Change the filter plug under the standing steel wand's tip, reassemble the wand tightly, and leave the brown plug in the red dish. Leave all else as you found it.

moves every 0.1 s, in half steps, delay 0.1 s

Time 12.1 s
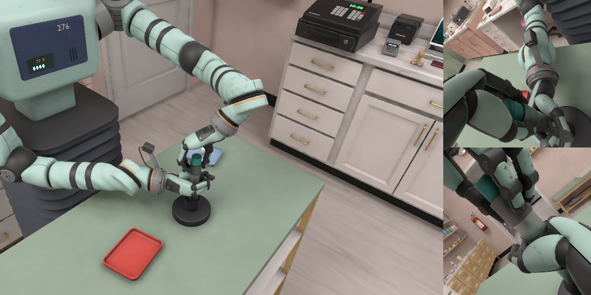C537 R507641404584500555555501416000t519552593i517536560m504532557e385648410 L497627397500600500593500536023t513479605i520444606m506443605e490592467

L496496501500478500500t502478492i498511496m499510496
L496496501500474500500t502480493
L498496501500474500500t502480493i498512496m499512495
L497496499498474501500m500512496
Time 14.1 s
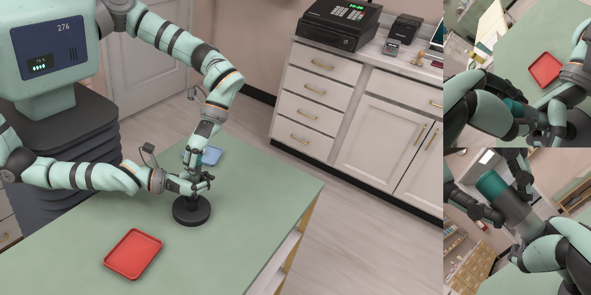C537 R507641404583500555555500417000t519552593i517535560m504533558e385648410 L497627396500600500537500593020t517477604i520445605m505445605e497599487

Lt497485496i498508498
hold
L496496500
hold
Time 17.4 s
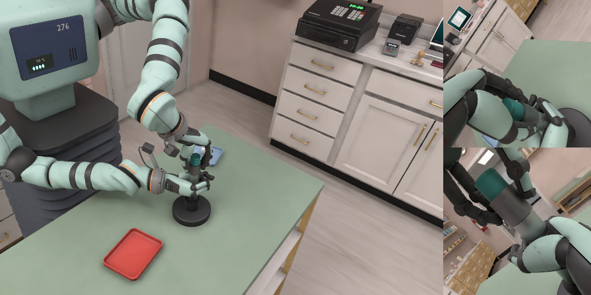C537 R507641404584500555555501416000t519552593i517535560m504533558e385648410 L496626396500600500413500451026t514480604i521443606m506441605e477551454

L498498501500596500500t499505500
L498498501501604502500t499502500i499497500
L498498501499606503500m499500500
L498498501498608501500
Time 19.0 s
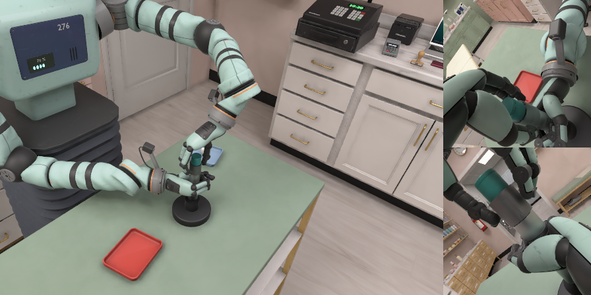C537 R507641404584500555555500416000t519552593i517535560m504533558e385648410 L497626396500600499584500554034t513484604i520437606m505438605e495582473

L494500502503534501500
hold
hold
hold
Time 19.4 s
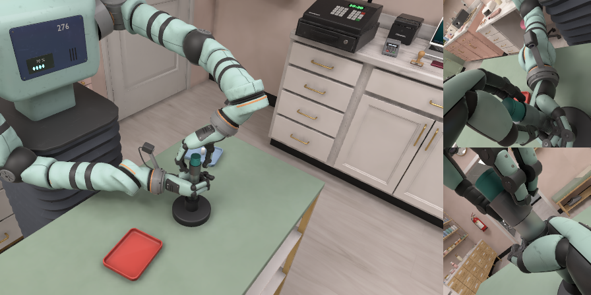C537 R507641404584500555555501416000t519552593i517535560m504533558e385648410 L497626396500600500594500533034t513484604i520437606m505438605e492583468

hold
hold
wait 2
L496498500t500495500i500506500m500504500
L496498500500498500500m500505500e495512498
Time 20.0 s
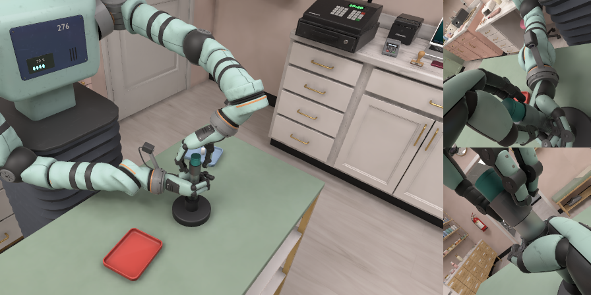C537 R507641404584500555555500416000t519552593i517535560m504533558e385648410 L496626396500600500594500533032t513483604i520439606m505439605e492583468

Lt500495500i500506500m500505500e496512500
L496498501500498500500t500498500i500507500m500505500
Lt500501500i500507500m500505500
Li500502499m500505500
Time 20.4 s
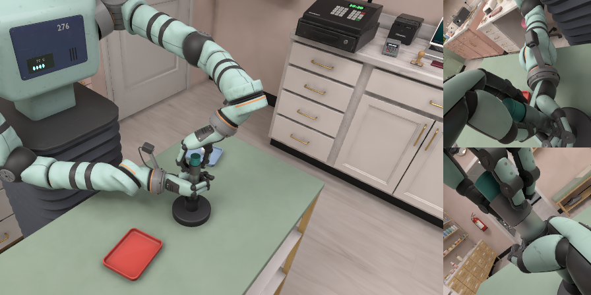C537 R507641404584500555555500416000t519552593i517535560m504533558e385648410 L496627396500600500594500535023t513481605i521446606m505445605e492585468

Lt500498500i499503499m500501500
L498498501500494500500t501489498i499506498m500502499
L498498501500466500500t502482496i499509498m500505498
L498498501500436500500t501484496m500505497
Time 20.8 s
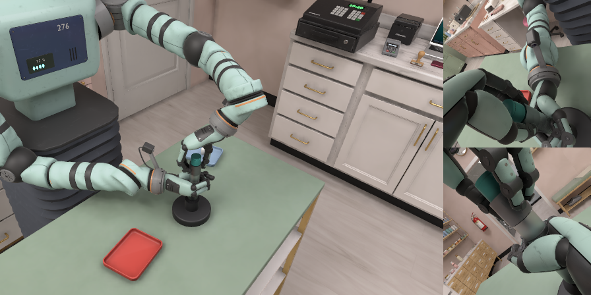C537 R507641404584500555555501417000t519552593i517535560m504533558e385648410 L496627396500600500589500545021t512480605i521447606m505446605e494586472

L499496503499414498500t502485496i498509497m500506497
L499496503499400498500t503483496i498510497m500507497
L498498501498394501500t503482495i498511497m500508497e525490572
L498496501498392501500t504481494i498511496
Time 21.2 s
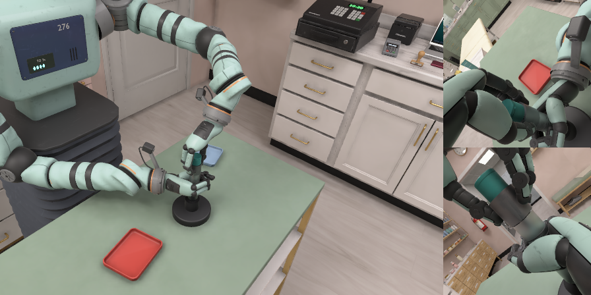C537 R507641404583500555555500417000t519552593i517535560m504533558e385648410 L496627396501600501537499593020t512479604i521447606m506446605e501585489

L498496501498392501500
L496498500498392501500
L496498500500392500500
L497496499499392498500
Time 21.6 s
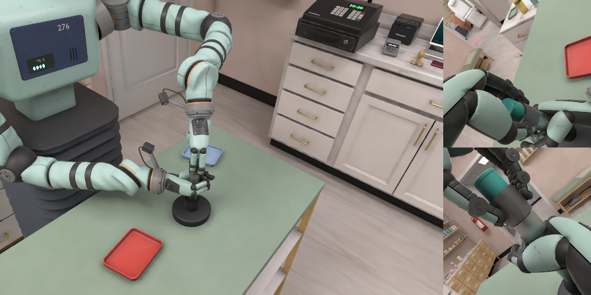C537 R507641404584500555555500416000t519552593i517535560m504533558e385648410 L496627396499600501458499591020t512479604i521447606m506446605e502576490

L497496499499392498500
L497496499499392498500
L498496501501392497500
L496496501504392499500e450458408
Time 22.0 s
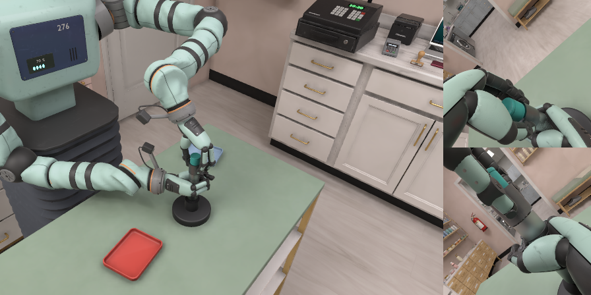C537 R507641404584500555555500416000t519552593i517535560m504533558e385648410 L497627396499600499405499531020t512479604i521447606m506446605e496570475

L496496501502392499500
L496496501501394497500
Re503498492 L494498502504406499500e416444413
Re503498492 L496498501504422499500e401430419
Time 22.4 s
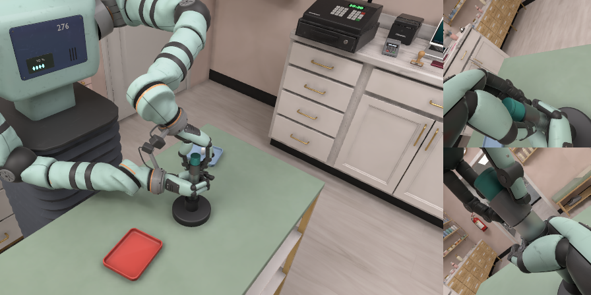C537 R507641404584500555555500416000t519552593i517535559m504533558e385648410 L496627397499600500410499456020t513479604i521447606m506446605e482559456

L499494498499454498500e429458447
L499494498499484498500
R501496502498498501500 Lt503484496i497511497m499507497
Lt503487497i497509497m499506498
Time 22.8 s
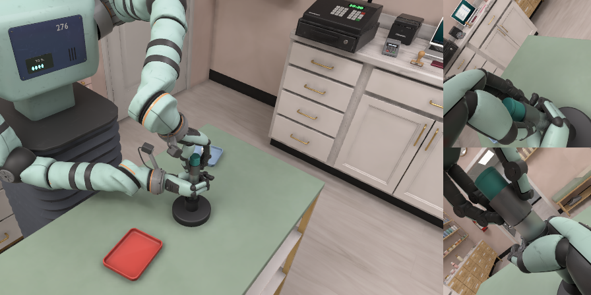C537 R507641404583500555555500417000t519552593i517535559m504533558e385648410 L497626396500600500422500438020t513479604i521447606m506446605e473553450

R498496501
Li498510497
L498496501500502500500t501493499i499505499m500503499
L498496501500504500500t500499500i501500500m500499500
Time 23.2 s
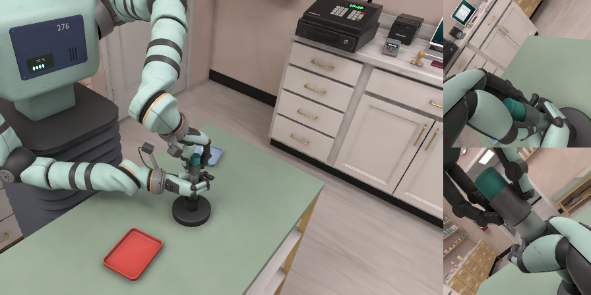C537 R507641404583500555555500417000t519552593i517535559m504533558e385648410 L497626396500600500421500439021t514480604i520446606m505446605e473553450

L498496501500512500500t500501500i500499500
L496496501500524500500i500498500m500498500
L499498503500548500500t500502500i500498500m500498500
L501498502500582500500t500503500i500498500m500497500
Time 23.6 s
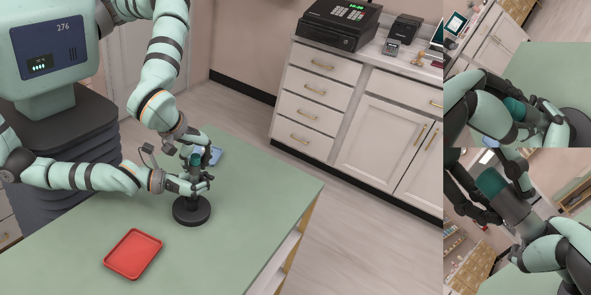C537 R507641404583500555555501417000t519552593i517535560m504533558e385648409 L497626396500600500410500457025t514481605i521444606m505444605e476551454

L498498501498602501500t499506500i500492500m500494500
L498498501498608501500t499504500i499494499
L499498503500608500500t499501500
L498498501500608500500t500499500
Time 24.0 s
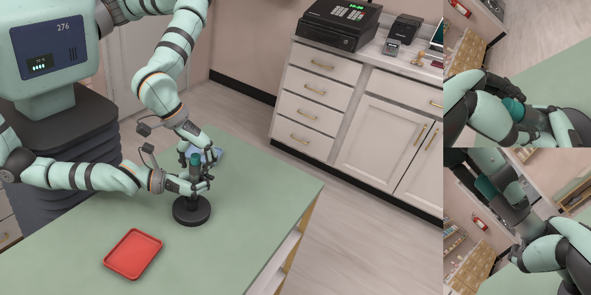C537 R507641404583500555555500417000t519552593i517535560m504533558e385648409 L496626396500600501406500534035t513486605i520437605m505438605e490551470

L498498501498608501500
L499498503499608503500t500499500
L499498503499606503500
L498498501498602501500
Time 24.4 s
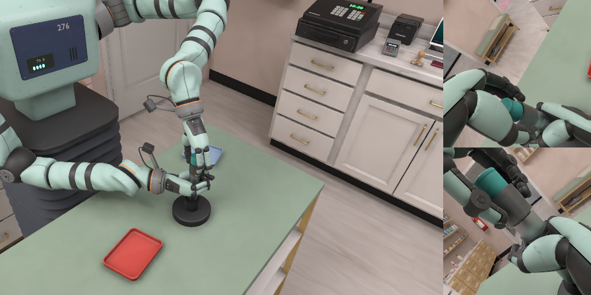C537 R507641404583500555555500417000t519552593i517535560m504533558e385648409 L496626396500600501461499592035t513484605i520437605m505438605e500559487

L499498498498602501500e517566526
L499498498501604502500
L500498500499606503500
L498498501499608503500
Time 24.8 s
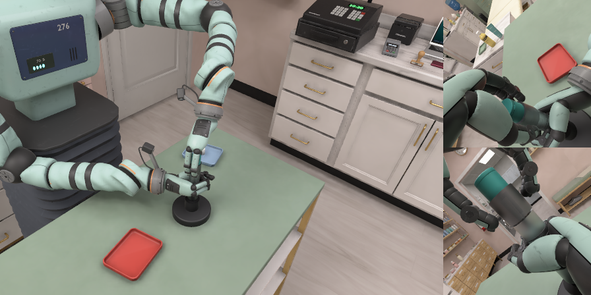C537 R507641404583500555555500417000t519552593i517535560m504533558e385648409 L497626396502600501538499592034t513484605i520437605m505438605e502574488

L496498500500610504500
L493496499501610504500e453540398
L493498499501592502500e445530401
L492502501500550500500
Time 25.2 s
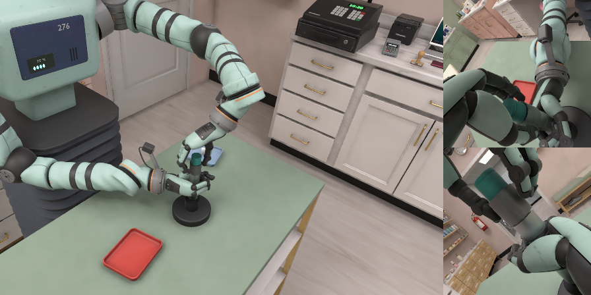C537 R507641404583500555555500417000t519552593i517535560m504533558e385648410 L497626396500600499592500539034t513484605i520437605m505438605e493583470

hold
hold
hold
hold
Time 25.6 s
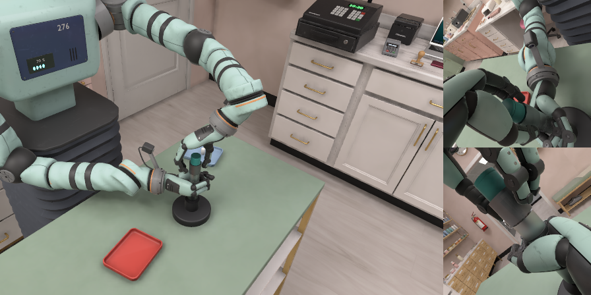C537 R507641404583500555555500417000t519552593i517535560m504533558e385648409 L496626396500600499594500533034t513484605i520437605m505438605e492583468

L498496501t500498500i500501500m501502500
L498496501500498500500t500495500i500504500m501505500e496510495
Lt500495500m500505500e495514498
L497498503500498500500t500495500i500504500m500505500
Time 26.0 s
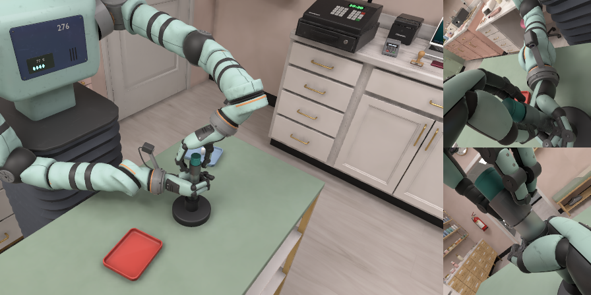C537 R507641404583500555555500417000t519552593i517535560m504533558e385648409 L496626396500600500594500534027t513481605i520440605m506442605e492585468

Lt499500500i500504500m500505500
Lt500501500i500504500m500505500
L496498500500498500500i500504500m500500499
L496498501500492500500i500504500m500499499
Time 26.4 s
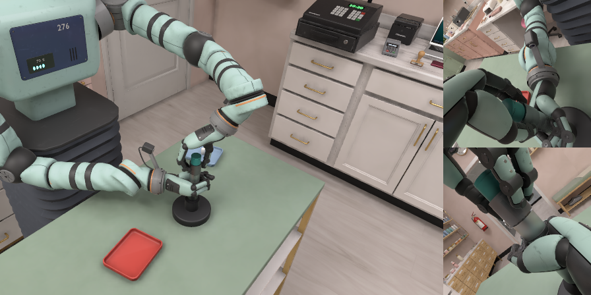C537 R507641404583500555555500417000t519552593i517535560m504533558e385648409 L496626396500600500594500535025t512482605i520444605m506445606e492585469

L498498501502468499500i500505500
L498496501502438499500t501493499i500501500m500503500
L499496503500414500500t501486497i499504498m499507498
L499498503498398501500t502480495i498507497m499510497
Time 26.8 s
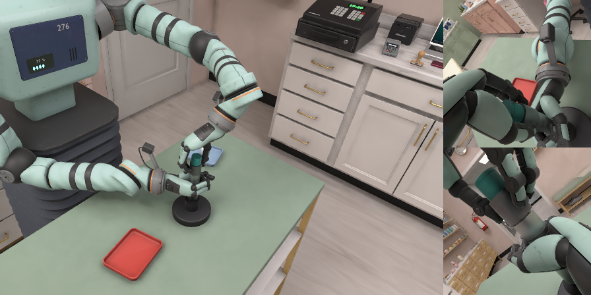C537 R507641404583500555555500417000t519552593i517535560m504533558e385648409 L496626396501600501571499570022t513479605i520446605m505444605e498587481

L498496501498392501500t502481494i498509497m499511496
L498496501497392499500
L497496499497394499500
L496496500498394501500t501483495i499510497e503468501
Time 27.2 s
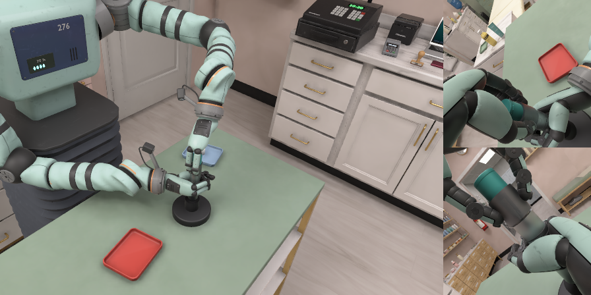C537 R507641404583500556556500417000t519552593i517535560m504533558e385648409 L497626396500600501497499600020t513478604i520446605m504445605e502580492

L498496501498392501500
L498496501499392498500
L497496499499392498500
L497496499499392498500
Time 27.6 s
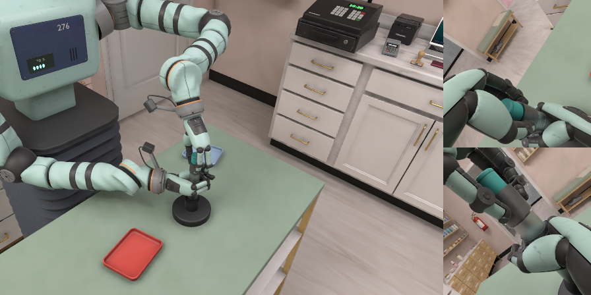C537 R507641405583500555555500417000t519552593i517535560m504533558e385648410 L497626396499600500425499566020t513478604i520446605m505445605e500574484

L498496501502392499500
L498496501504392499500e449448406
Re502498488 L498496501503392497500
L496496501503394497500
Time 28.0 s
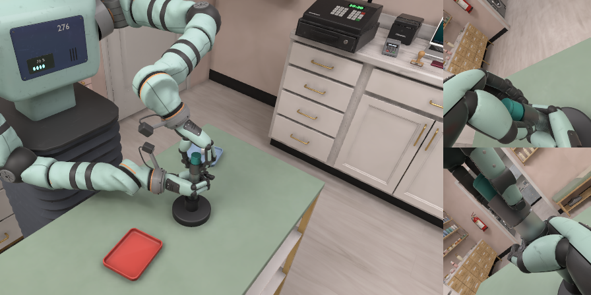C537 R507641405583500555555500417000t519552593i517535560m504533558e385649410 L497626396499600500400499490020t513478604i520446605m505445605e490564465

L494498502504406499500e418448414
Re501502493 L497498503502424499500e407434423
L498494501499456498500e435462451
L500494500499486498500
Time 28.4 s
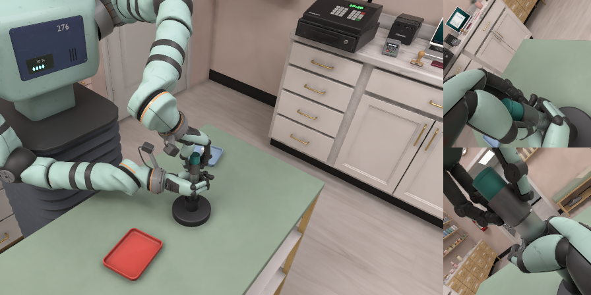C537 R506641404584500555555500416000t519552593i517535559m504533558e385648410 L496626396500600500421500439020t513479604i521447605m505446605e474554451

L501496504500498500500t500482495i498508498
L500496504
Lt500486496i499506498m500508497
L496496501500504500500t500495499i500502499m500503499
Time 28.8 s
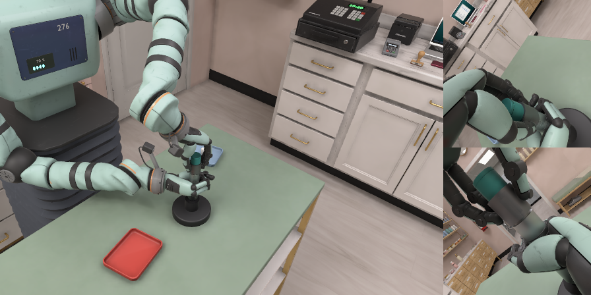C537 R507641404584500555555500416000t519552593i517535559m504533558e385648410 L497626396500600500422500438020t513479604i520446605m505445605e473553450

L496496501500508500500t500501500i500499500m500499500
L496496501500518500500t500501500i500499500
L499496503500534500500t500501500i500498500m500498500
L499498503500566500500t500502500i500498500m500498500
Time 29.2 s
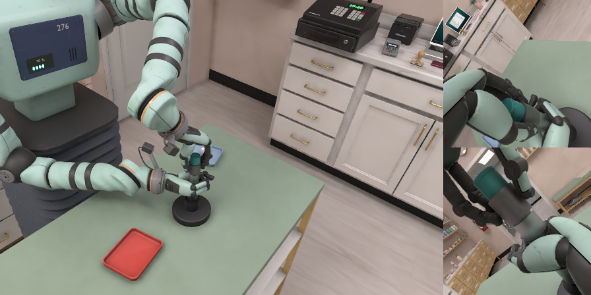C537 R507641404583500555555500417000t519552593i517535559m504533558e385648410 L497626396500600500413500450024t513481605i521444605m504444605e476552453

L499498503500594500500t500505500i500494500m500494500
L498496501500606500500t499504500
L498496501498610501500t499502500i500495500m501496500
L498498501498610501500
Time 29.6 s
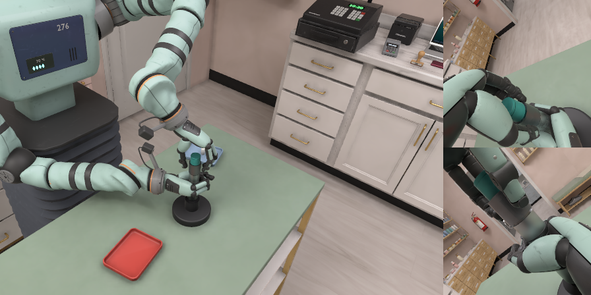C537 R507641404583500555555500417000t519552593i517535559m504533558e385648409 L497626396500600501403500524034t513485605i521438605m505438605e489551469

L498498501498608501500t500499500i499499500
L498498501498608501500e544536582
L496498501498608501500
L496498501499606503500
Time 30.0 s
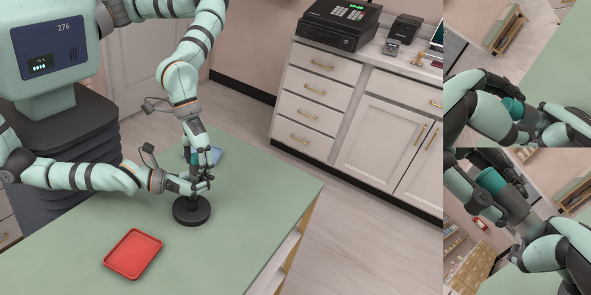C537 R507641404583500555555500417000t519552593i517535559m504533558e385649409 L496626396500600501452499588034t513484605i520437605m505438605e499558486

L499496498499602503500e519552536
L501496497498602501500e515582516
L500498500498606501500
L496498501499608503500
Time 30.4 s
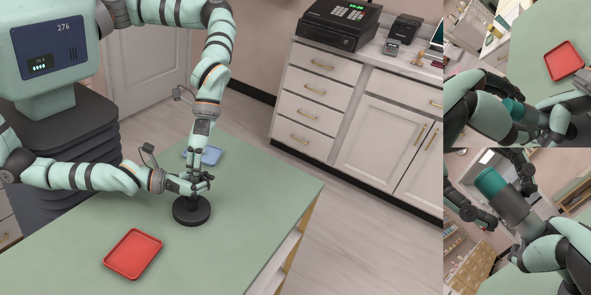C537 R507641404583500555555500417000t519552593i517535559m504533558e385648409 L497626396501600501529498596034t513484605i520437605m505438605e502573490

L496496500499608503500
L495496498499610503500
L493496499499608503500e447534390
L494498500500572500500
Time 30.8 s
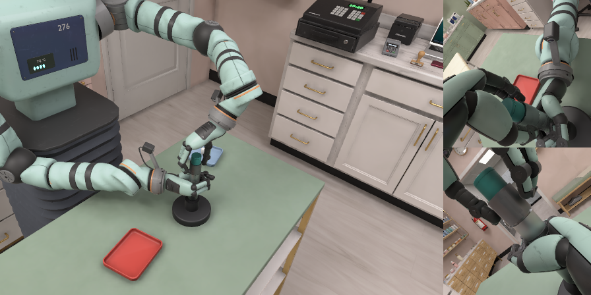C537 R507641404583500555555500417000t519552593i517535559m504533558e385648409 L497626396500600499590500544034t513484605i520437605m505438605e495582472

L494502500502528499500
hold
L497496503
Lt500498500i500502500m500502500
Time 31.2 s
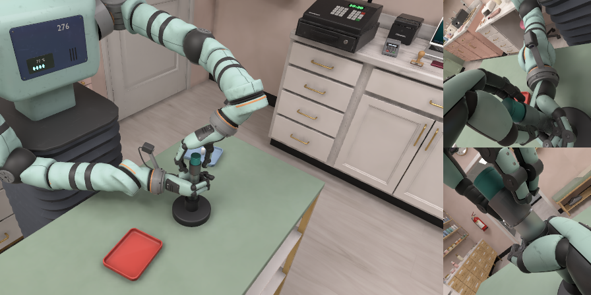C537 R507641404583500555555500417000t519552593i517535559m504533558e385648409 L496626396500600500594500533034t513484605i520437605m505438605e492583468

Lt500494500i500505500m500505500e496508495
L496498500500498500500m500505500
L496498500500496500500t500495500i500505500m500505500
Lt500501500i500505500m500505500e496510495
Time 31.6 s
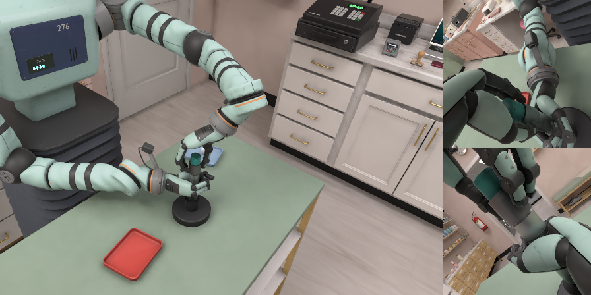C537 R507641404583500555555500417000t519552593i517535559m504533558e385648409 L496626396500600500594500534025t513480605i520443605m505443605e492584468

Li500505500m500505500
Li501500500m500506500
L498498501500498500500t500492498i500502499m500502499
L498498501500496500500t501484496i499505498m500504497
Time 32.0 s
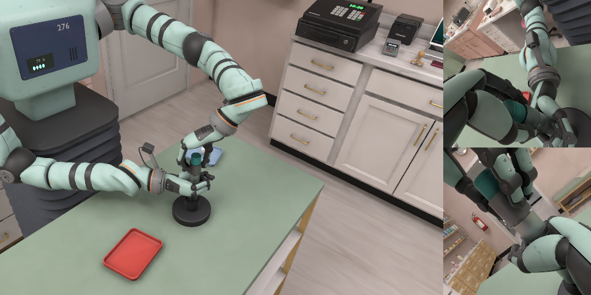C537 R507641404583500555555500417000t519552593i517535559m504533558e385648409 L496626396500600500594500535023t513482605i520445605m506447606e492585468

L499498503500474500500t501481495i499507498m499505497
L499498503500444500500t501485497
L499496503500418500500t502484496i499507498m499507497
L498496501500400500500t503483496i499508498m500508497
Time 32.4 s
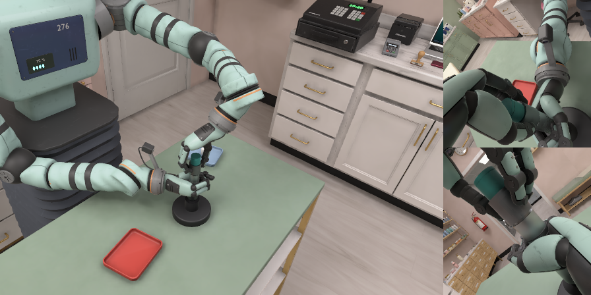C537 R507641404583500555555500417000t519552593i517535559m504533558e385648409 L496626396500600501574499567021t512479604i520445605m505446605e497587479

L498498501500392500500t503481494i498509497m500509496
L496496501498392501500
L496496500497392499500
L496498500497392499500
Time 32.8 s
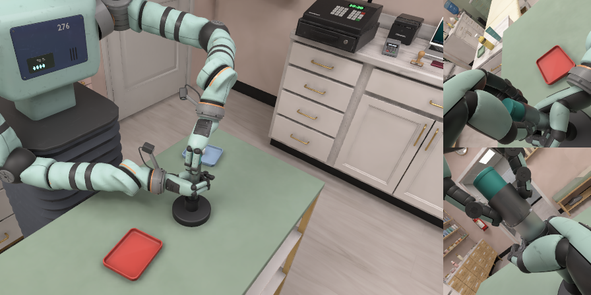C537 R507641404583500555555500417000t519552593i517535559m504533558e385648409 L497626396500600501501499600020t512479604i520445605m505446605e502581492

L496496500498392501500
L497496499500392500500
L497496499499392498500
L497496499499392498500
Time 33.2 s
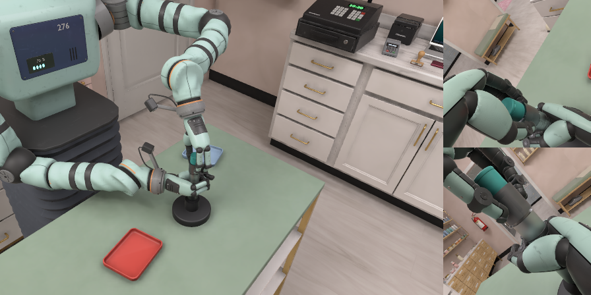C537 R507641404583500555555500417000t519552593i517535559m504533558e385648409 L497626396499600500428499569020t512478604i520445605m505446605e500574484

L498496501502392499500
L496496501502392499500e452452407
L496496500503392497500
L496496501503392497500
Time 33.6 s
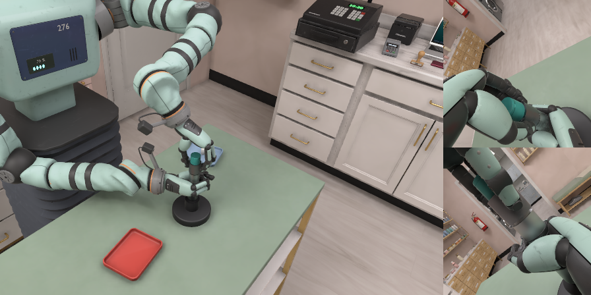C537 R507641404583500555555500417000t519552593i517535559m504533558e385649409 L497626396499600500400499495020t513478604i520445605m505446605e491565466

L496498501504402499500e421452415
Re503494492 L496498501504418499500e403434418
L498494501499448498500e427454447
hold
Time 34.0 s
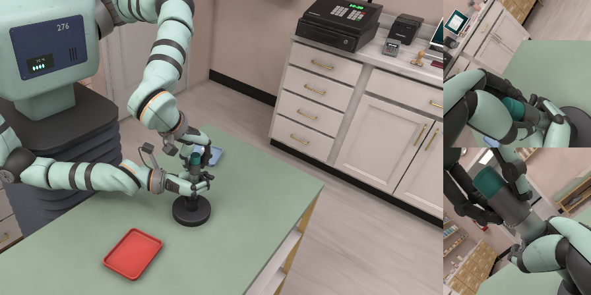C537 R506641404583499555555500417000t519552593i517535559m504533558e385648409 L496626396499600500420499439020t513479604i520445605m505446605e474553451

hold
hold
hold
hold
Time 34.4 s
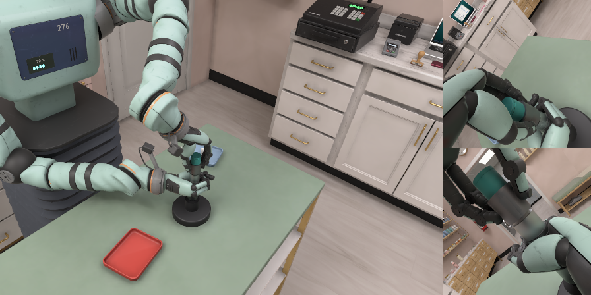C537 R507641404583500555555500417000t519552593i517535559m504533558e385648409 L497626396499600500421499439020t513478604i520445605m505446605e473553451

hold
hold
hold
L499496503500502500500t500489497i499506498m500505498
L498494501500506500500t500498500i500501500m500501500
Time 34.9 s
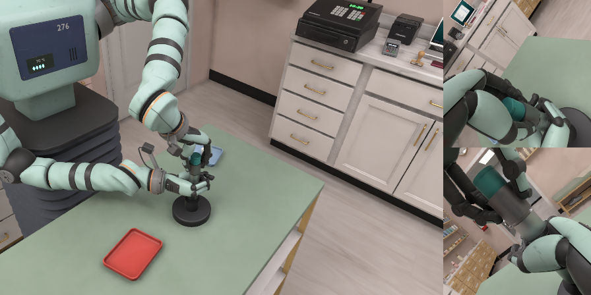C537 R507641404583500555555500417000t519552593i517535559m504533558e385648409 L497626396499600500421499439021t513479604i520445605m505446605e474553451

L496494501499518498500t500501500i500499500m500499500
L496496501499534498500t500501500i500499500m500499500
L498498501500564500500t500501500i500498500m500498500
L501498502500594500500t500502500i500498500m500497500
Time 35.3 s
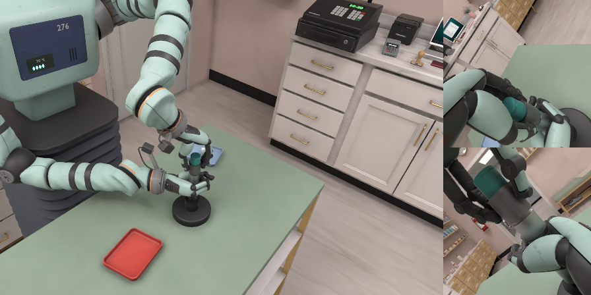C537 R507641404583500555555500417000t519552593i517535559m504533558e385648409 L496626396500600500407500464025t513481604i520443605m505444605e478550456

L499496503500606500500t500505500i500495500m500493500
L498498501500608500500
L498498501499608503500t500502500
L498498501499608503500m500499500
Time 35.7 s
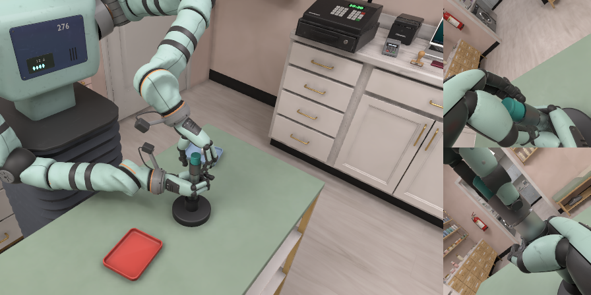C537 R507641404583500555555500417000t519552593i517535559m504533558e385648409 L496626396500600501410500544035t513485604i520438605m505437605e492553473

L498498501498608501500t500499500e544538582
L498498501498608501500
L496498501501604502500
L498498501498600501500
